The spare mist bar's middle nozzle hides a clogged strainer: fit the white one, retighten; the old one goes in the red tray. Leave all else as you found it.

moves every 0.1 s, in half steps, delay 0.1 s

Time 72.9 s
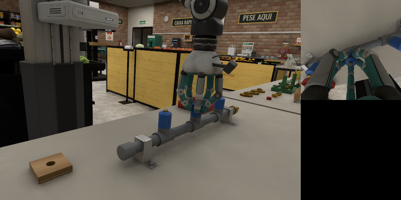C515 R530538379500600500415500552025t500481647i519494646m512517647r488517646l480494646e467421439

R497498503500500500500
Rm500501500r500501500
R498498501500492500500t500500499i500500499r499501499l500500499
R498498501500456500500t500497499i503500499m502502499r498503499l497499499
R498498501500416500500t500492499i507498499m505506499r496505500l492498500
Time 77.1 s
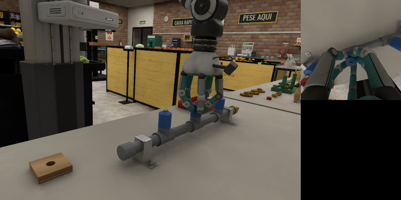C515 R530538379500600500414500550024t500480645i515487644m518509645r496519645l481502644e467421439

hold
R498494501t501521487m464491479r499462478l534480479
Rt501521487
Rt501521487
Rt502521487i482529481r501463477
Rt502521487m464491479
Rt501516491i484522486m471492485r503470483l528486485
Rt500506497i494506497m491496496r503491496l510498496
R498492501t500499500i500500501m500501500r501500500l500501500
Ri500501500m500501500r499500500l499500500
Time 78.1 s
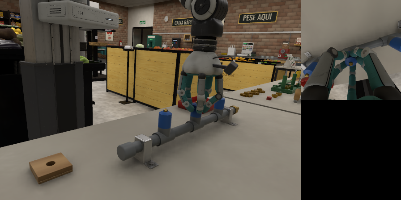C515 R530538379500600500413500550024t500479646i516487645m518509645r494519646l480502645e467421439

Ri501501500r498500500
Rt500500499i501501498m499501499l500498499
R498492501t500498499i503501499m500503499r498501499l498498499
R498474501t500493500i508501500m502510500r493505499l493494500
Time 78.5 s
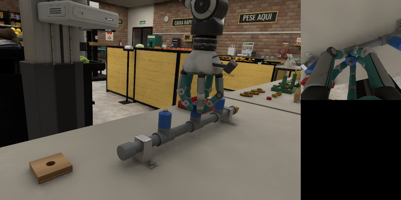C515 R530538379500600500414500552029t500477646i518486645m520511646r493521646l478502645e467421439

R498452501t500488501i513501501m503516501r488508500l488491501
R495434505t500487501i514501501m503515501r488509501l488489502
R492424508t500488500i513499501m504513501r490509501l489491501
R483412516t500489501i512498501m505510501r492508501l490493501
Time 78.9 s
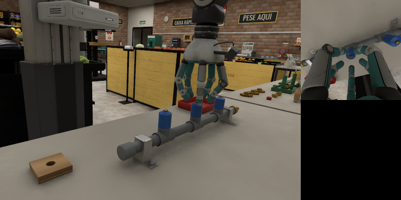C515 R530529379500600500415500552050t500466646i529488646m522525646r482527646l468493646e466413440

R475408522t500489500i512497500m505510500r493508500l490495500
R476424520t500490500i511497500m506510500r493509500l490496500
R481450518t500494500i508498500m504507500
R489476509
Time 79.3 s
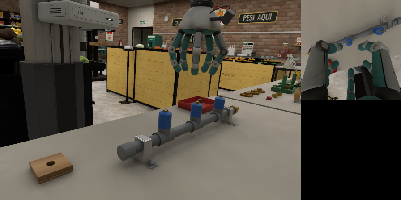C515 R526511383500600499415500552077t500452647i544485646m527537646r473537647l456486646e462396444

Rl498499500
hold
hold
hold
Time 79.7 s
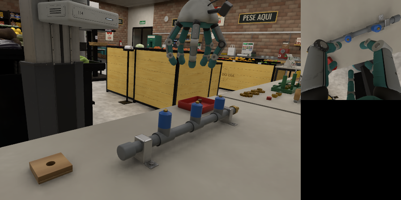C515 R525508384500600500415500552085t500449647i548484646m530540647r471541647l452485646e461393445

hold
hold
hold
hold
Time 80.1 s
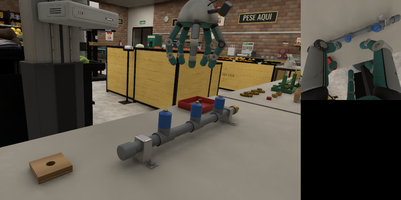C515 R524508384500600500415500552085t500449647i548484646m530540647r470541647l452484646e461393445

hold
hold
hold
